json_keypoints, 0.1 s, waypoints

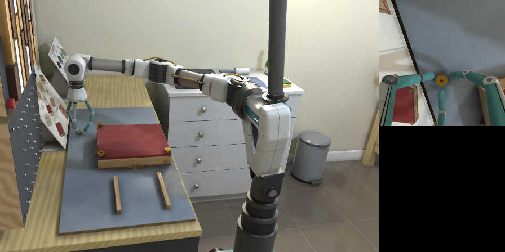R 695 -483 35, 0 0 -100, -70 71 0, 37, tips 0 -25 199, 22 12 199, -22 13 200. Base. Camera 617 1049 784, -24 -87 -43, -97 24 7
{"arm": {"points": [695.1, -483.3, 154.9, 714.8, -503.7, 34.9, 674.4, -463.1, 35.0], "thumb": [0.0, -24.9, 199.2], "index": [21.7, 12.4, 199.5], "middle": [-21.7, 12.9, 199.6]}, "base": [0.0, 0.0, 0.000]}

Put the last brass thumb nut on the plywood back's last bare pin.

{"arm": {"points": [695.1, -483.9, 145.7, 714.9, -504.3, 25.7, 674.4, -463.5, 25.8], "thumb": [0.0, -24.8, 199.0], "index": [21.7, 12.5, 199.4], "middle": [-21.3, 13.0, 199.6]}}
